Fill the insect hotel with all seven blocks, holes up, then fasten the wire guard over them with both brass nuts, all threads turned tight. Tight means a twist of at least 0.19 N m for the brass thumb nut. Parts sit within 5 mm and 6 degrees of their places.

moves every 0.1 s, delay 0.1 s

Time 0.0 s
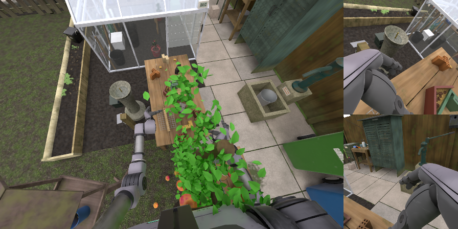C569 R573683299482574565591487540096t515488623i526605624m505606625r484606622l460602603e597638185 L467709341547551571588464468096t515512623i526395624m505394625r484394622l460398603e459647223 E489569

hold
E510500
E535500
E569500
E600500
E617500
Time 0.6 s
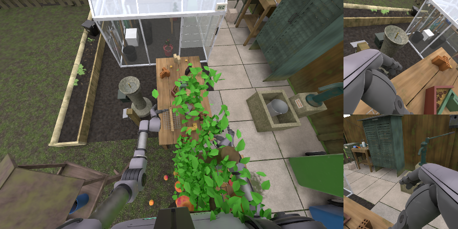C569 R580683290490574567595487529096t515488623i526605624m505606625r484606622l460602603e590638175 L480709345555551565583464458096t515512623i526395624m505394625r484394622l460398603e458647228 E502569

E616500
E596500
E560500
hold
hold
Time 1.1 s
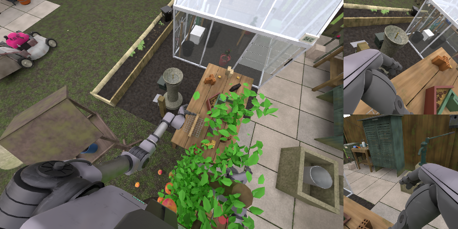C568 R596683246525574563596487477096t515488623i526605624m505606625r484606622l460602603e546638141 L537709344581551528550464421096t515512623i526395624m505394625r484394622l460398603e459647254 E528569

hold
hold
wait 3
L501498503501500500500
L502494509502500499500
L505487518505499499500
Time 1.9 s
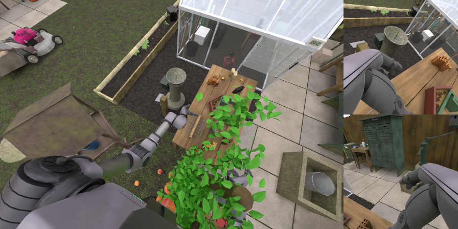C568 R596683243528574562595487473096t515488623i526605624m505606625r484606622l460602603e542638140 L542708343582551525547465419096t515512623i526395624m505394625r484394622l460398603e460647256 E529569

L507480527508499498500
L511472535510499497500
L512464543512499496500
L514454549515500495500
L516444553517501495500
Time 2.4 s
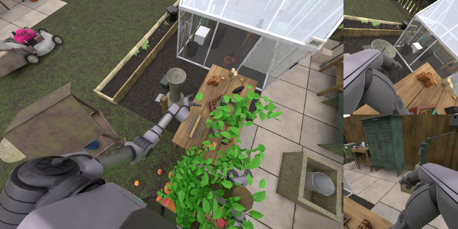C568 R596683243528574562595487473096t515488623i526605624m505606625r484606622l460602603e542638140 L548691364585539536546479414096t515512623i526395624m505394625r484394622l460398603e465642269 E529569

L518435555518502494500
L520425556519503493500
L520417554520505492500
L519411550520507492500
L518406544519509493500
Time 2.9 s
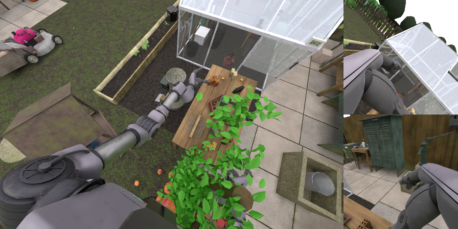C568 R596683243528574562595487473096t515488623i526605624m505606625r484606622l460602603e542638139 L558649392591514538538505408096t515512623i526395624m505394625r484394622l460398603e473624291 E529569

L517401539518510494500
L514401532516512496500e510446536
L512398527516514497500e509439531
L508401520513514499500
L503406514511513501500
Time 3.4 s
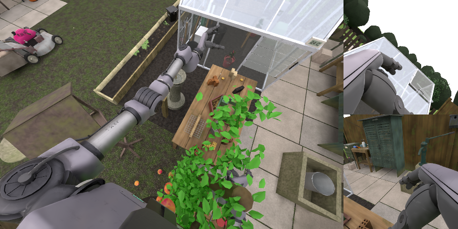C568 R596683243528574562595487473096t515488623i526605624m505606625r484606622l460602603e542638139 L565601407598499520520529406096t515512623i526395624m505394625r484394622l460398603e477601307 E529569

L501408508509513503500
L496418503506512504500e498439513
Re497498501 L492423500504511505500e496442508
Re499500501 L490431497502510507500e495445504
L487436495501508507500e493446502
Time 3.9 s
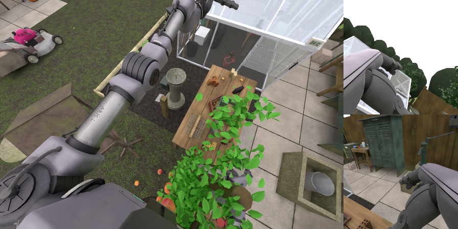C569 R599682239528574562595487473096t515488623i526605624m505606625r484606622l460602603e545636136 L567552404600505495493541409096t515512623i526395624m505394625r484394622l460398603e480562313 E529569

L485442493500507507500e492450499
L485451493500505507500
L486459493499504506500
L487468493499503505500
L489475494499502504500
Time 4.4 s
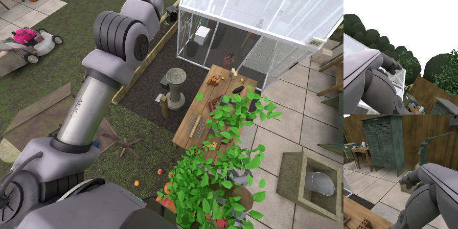C568 R596683243527574562595487473096t515488623i526605624m505606625r484606622l460602603e543638139 L555529404598516487481538410096t515512623i526395624m505394625r484394622l460398603e472542314 E529569

L492483496499501503500
L495490497499500502500
hold
L500498500
hold
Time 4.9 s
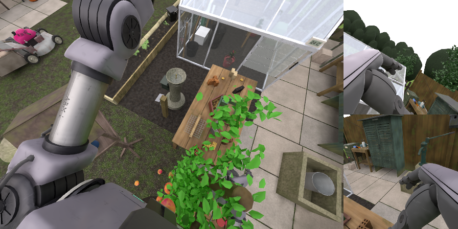C568 R596683243528574562595487473096t515488623i526605624m505606625r484606622l460602603e542638139 L553524403597519486480537409096t515512623i526395624m505394625r484394622l460398603e471536313 E529569

hold
hold
B499496504
B496489514
B493479526
B490469538
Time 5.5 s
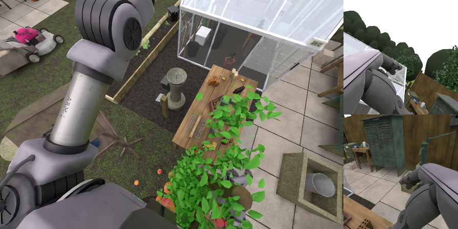C568 R597683243526574562596487475096t515488623i526605624m505606625r484606622l460602603e547638139 L550524403597519488481537409096t515512623i526395624m505394625r484394622l460398603e470537310 E529569

B489460547
B487452557
B485445565
B484439572
B483436575
